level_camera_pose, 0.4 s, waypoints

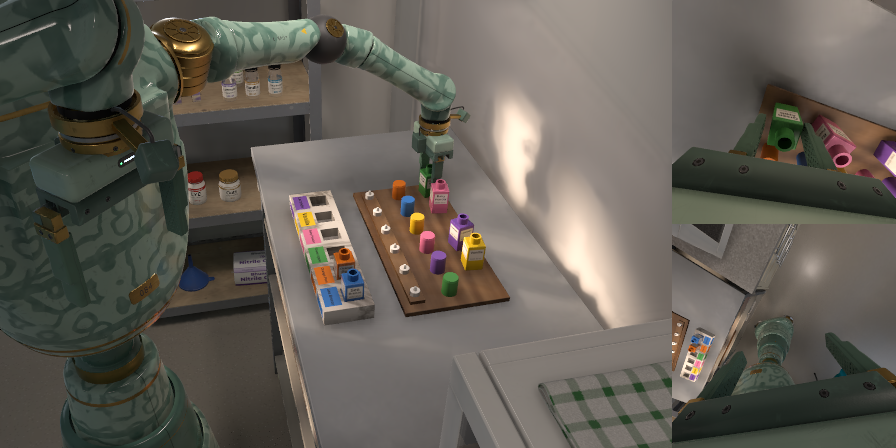R -187 379 476, 0 100 0, -54 0 -84, 110. L 218 821 1320, 1 100 0, 33 -1 -94, 50. Base. Camera 879, 0 59 81, 100 0 0
R453595369500600500446500416110 L554705580501600500533499406050 B500500500

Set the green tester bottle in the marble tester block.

L554706580501600500533499406028
